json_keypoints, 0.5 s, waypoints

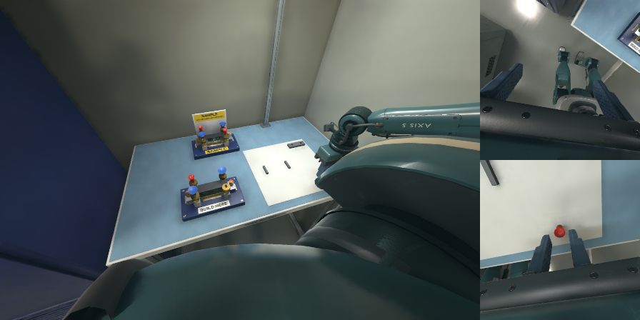R 225 -493 49, 0 0 -100, -29 -96 0, 28. L 300 217 337, 0 0 -100, 0 -100 0, 110. Base. Head -34 46. Camera 96 -46 480, 58 -40 -71, -57 -82 0
{"right": {"points": [224.6, -492.6, 168.9, 231.9, -470.0, 48.9, 217.8, -515.8, 49.0]}, "left": {"points": [300.2, 216.8, 456.5, 300.4, 151.7, 336.6, 300.2, 281.7, 336.5]}, "base": [0.0, 0.0, 0.000], "head": [-0.601, 0.795]}

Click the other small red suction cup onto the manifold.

{"right": {"points": [225.7, -492.4, 136.1, 233.0, -469.8, 16.0, 218.9, -515.7, 16.1]}, "head": [-0.599, 0.794]}
